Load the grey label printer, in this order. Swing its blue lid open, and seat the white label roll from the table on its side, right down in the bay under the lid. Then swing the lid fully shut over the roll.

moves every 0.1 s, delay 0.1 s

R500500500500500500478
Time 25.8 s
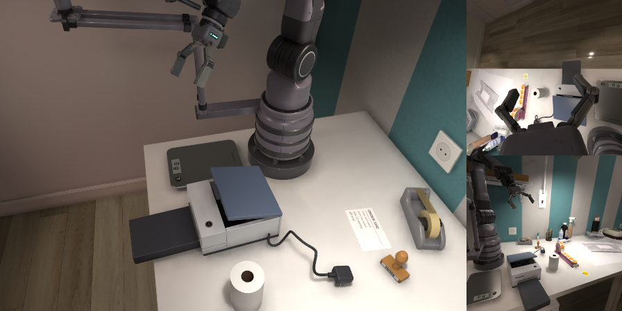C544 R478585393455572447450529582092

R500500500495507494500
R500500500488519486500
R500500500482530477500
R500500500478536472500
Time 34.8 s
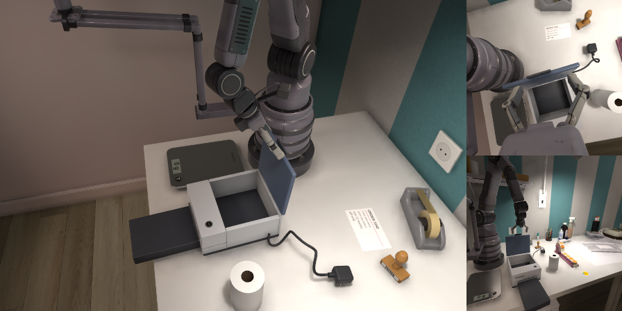C544 R521630399553585503519491402083

R492498480492518496500
R493500479493518495500
R493501478494518495500
R493503477494518494500
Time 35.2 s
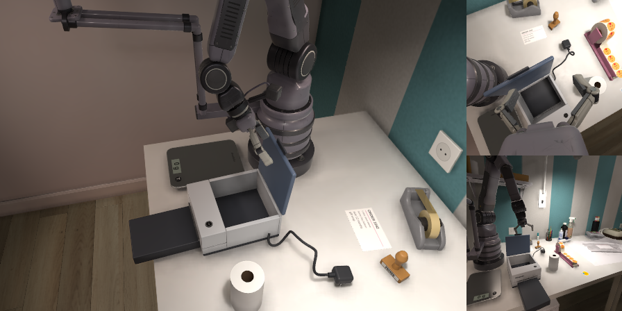C544 R517628391555581480494480402092

R493505477495518494500
R493507477496518493500
R494509478498518493500
R494511478498518493500
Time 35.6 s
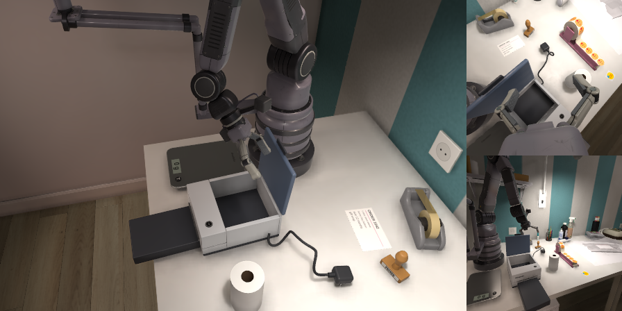C544 R514630381554574460467475409092

R494513478499518493500
R495513479500518492500
R495514479500518492500
R495515479500519493500
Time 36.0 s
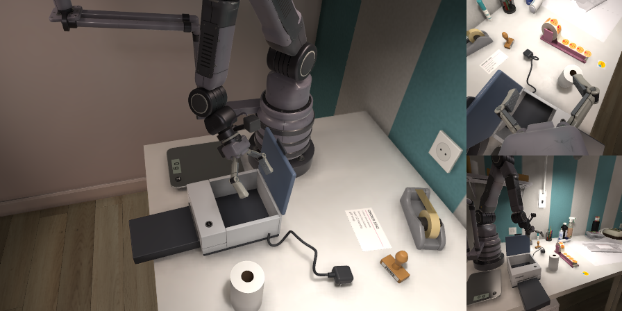C544 R512635374549569447445477419092

R495516480501519493500
R495516481501519493500
R495517480501518494500
R496517480501518494500
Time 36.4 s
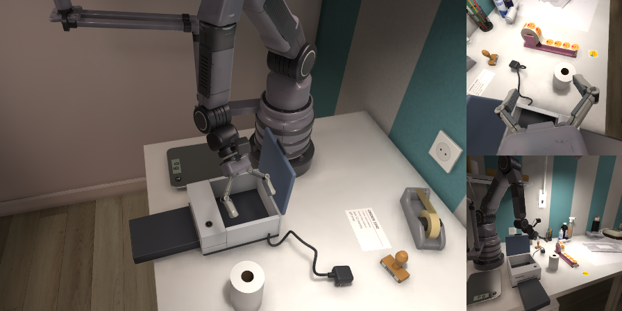C544 R509642364539564434421486440092

R496518480501519494500
R495518481501520495500
R495518481500519495500
R496519483500518496500
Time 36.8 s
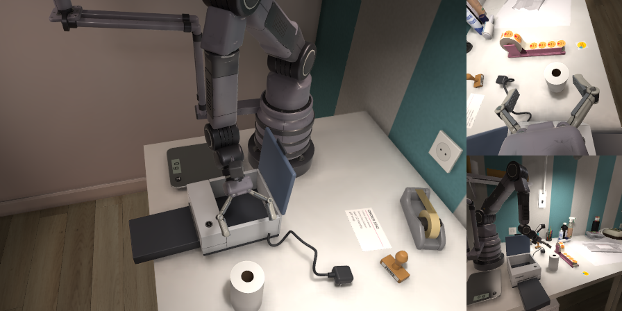C544 R507650356526562426407494463092

R497518487501515497500
R497516490501512498500
R498513493501507498500
R499510496
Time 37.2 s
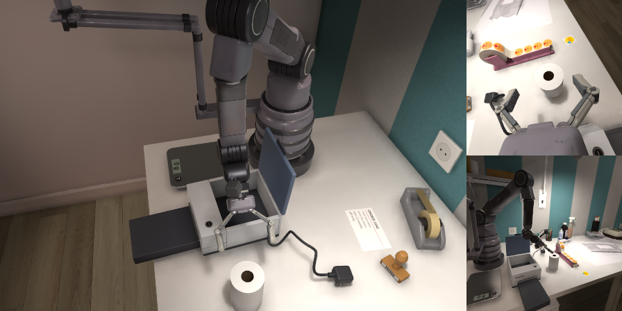C544 R505657350512562422401499484092

R500507499
R500504499
hold
R500500500
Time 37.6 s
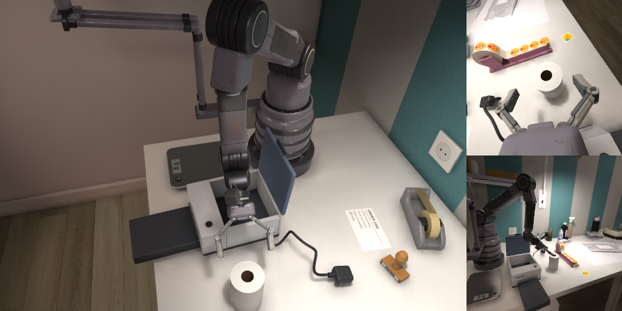C544 R505660349511562422401500487092

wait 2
R500510497
R501521492
R501529488
R501532487
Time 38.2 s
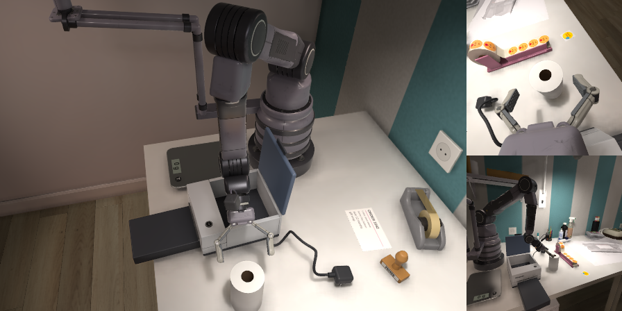C544 R505665348511562422401500486092

R501529488
R502523490500500500466
R501515492
R501510494
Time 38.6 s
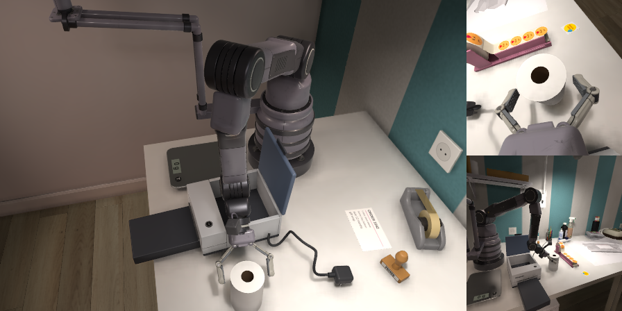C544 R505676343511562422401500486092

R500505497
hold
hold
hold
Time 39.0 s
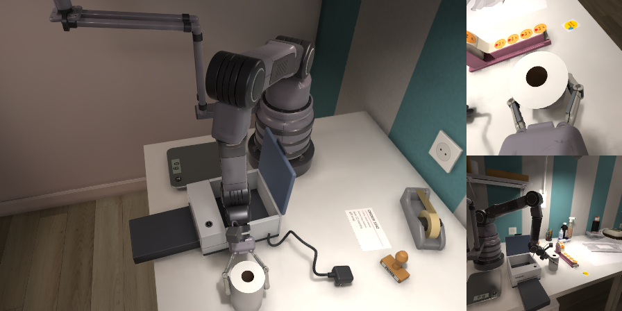C544 R505679341511562422401500486068

R501492500500500501500
R501484501501500502500
R500476501505499504500
R499470502509499507500
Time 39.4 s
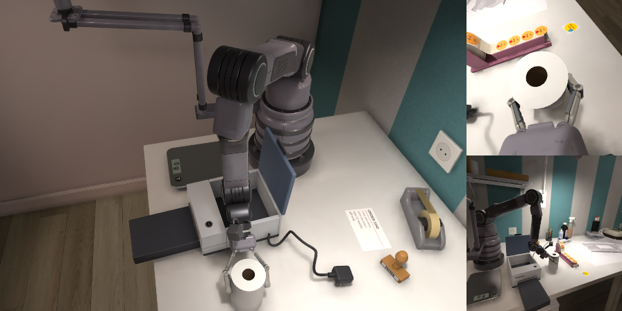C544 R506676341510563423401499486068

R499465506513499509500
R499463513515499510500
R500467520516499509500
R499473526517500508500
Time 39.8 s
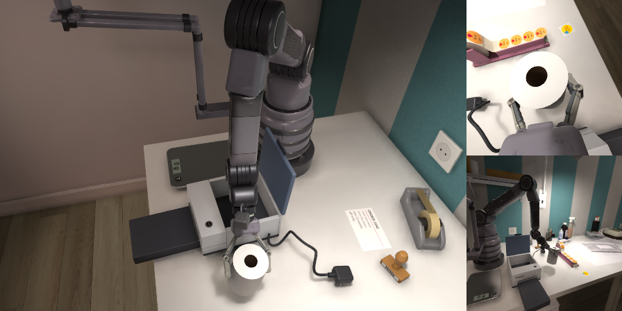C544 R505663344503576435402491484068

R499481529518501507500
R499487531519501506500
R499492531519501505500
R499496531518501505500
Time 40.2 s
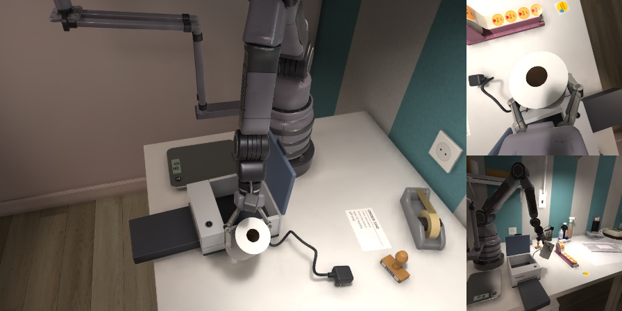C544 R505654356495590457403486481068

R500498531519501504500
R500499530519501504500
R500499529519501504500
R500499529519501503500
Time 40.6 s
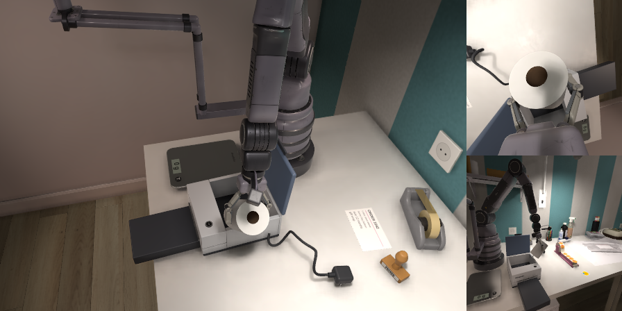C544 R506653369490598483403486479068

R499498528519501503500
R499498527519501503500
R499499526519501503500
R500500525519500503500
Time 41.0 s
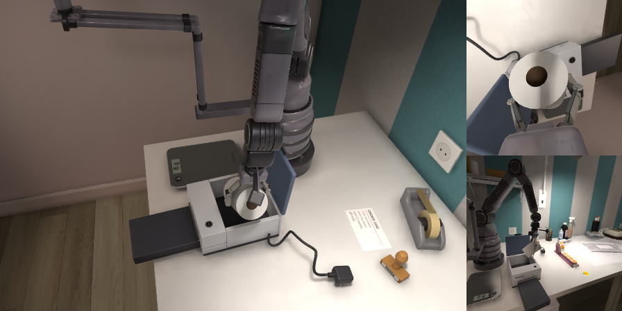C544 R506652380486599510403489477068

R500502523519500503500
R500505521519500502500
R500509518519501502500
R500511514518500501500
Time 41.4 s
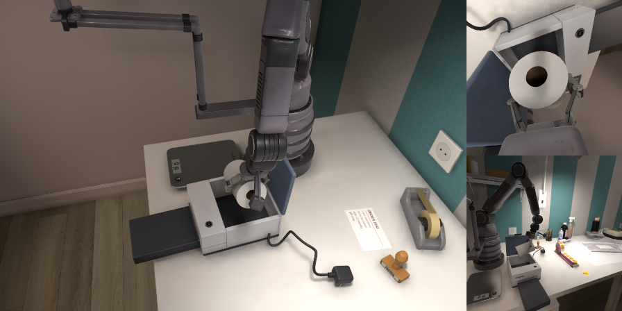C544 R506653390484592537404493475068

R500512510515500501500
R500512506512499501500
R500511503508499500500
R500509502505500500500
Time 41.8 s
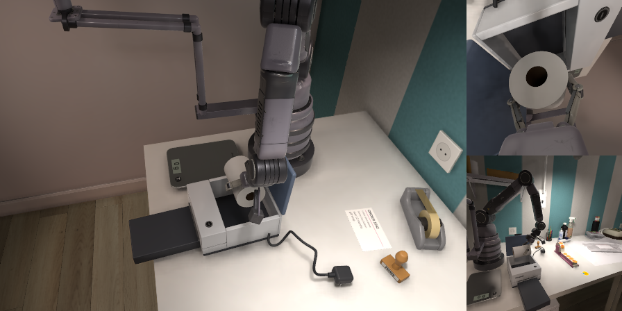C544 R506658395483581556404498474068

R499506501
R500503500501500500500
R500501500
hold
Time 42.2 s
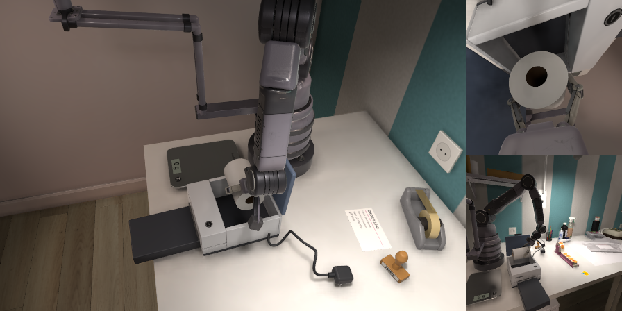C544 R506661395483578560404500473068

hold
R499509500
R499519500
R499529499499500500500
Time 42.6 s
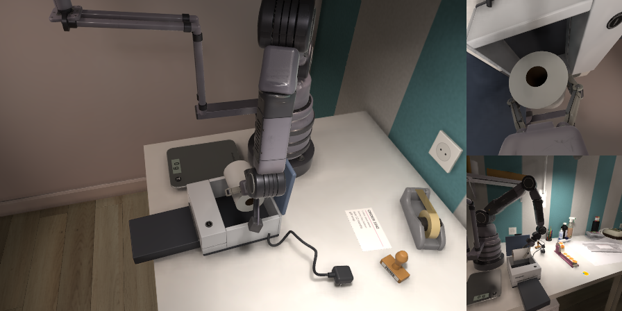C544 R506664396483578560404500473068

R499534499
R499532500
R500527500
R501520499
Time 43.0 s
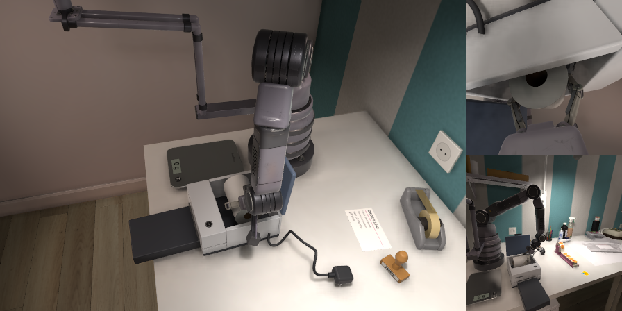C544 R506677396483579559404500473068

R501515500
R500510500
R500507499
R500504499
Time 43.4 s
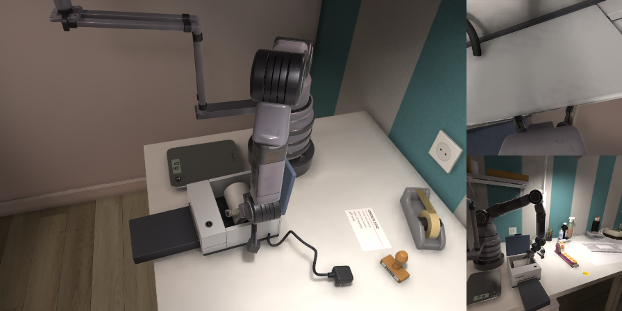C544 R506683395483579559404500473068

hold
hold
R500501500499500499512
R500500500
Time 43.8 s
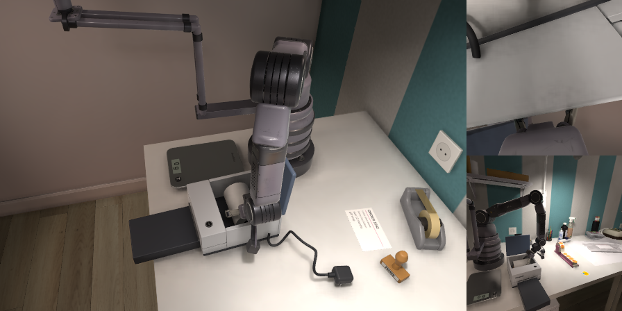C544 R506683395483578560404500473068

R500499501
hold
R500499500
hold
hold
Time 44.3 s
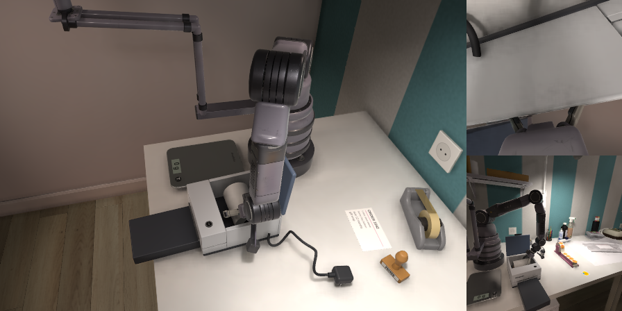C544 R506683395484579559404500473080

hold
R501489498498500501500
R501478496496499502500
R501473495493496503500
R501473496490493504500
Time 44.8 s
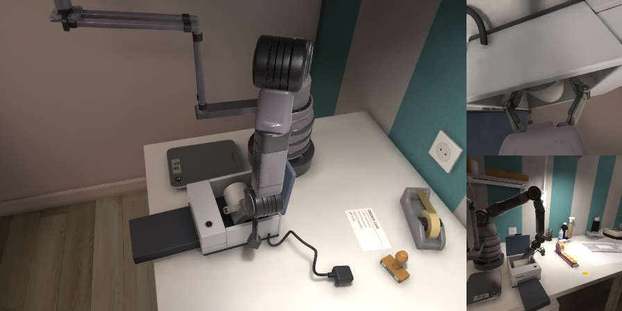C544 R506677394482581556404497472080

R501474496486492505500
R501475495484492505460
R502475494482493502460
R503474494481495499460
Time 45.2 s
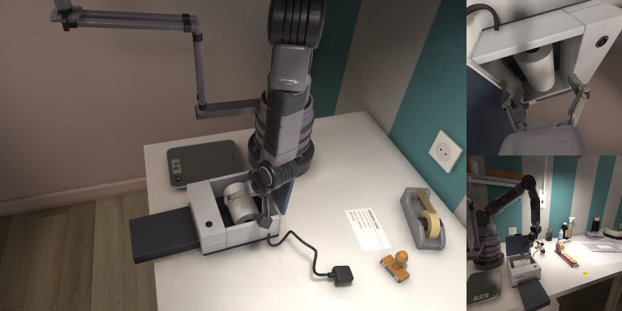C544 R506667392470588536408484463077

R504475494481497497460
R504475493481499495460
R505475492481500493460
R505475491482500492460
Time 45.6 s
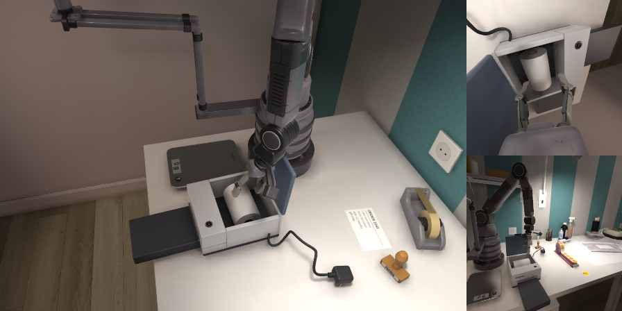C544 R508657390472595512409478465048

R506474491483501491461
R506474491483501490500
R506479493487501491500
R505485495491501493500
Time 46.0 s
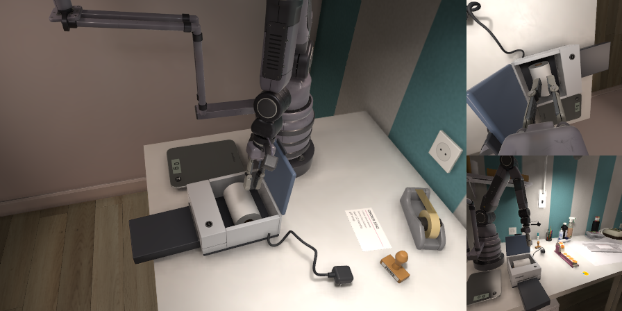C544 R510645386485598484406481472007

R503487495493500495500
R503487494493500495500
R504483493492500493500
R507475492491499490500
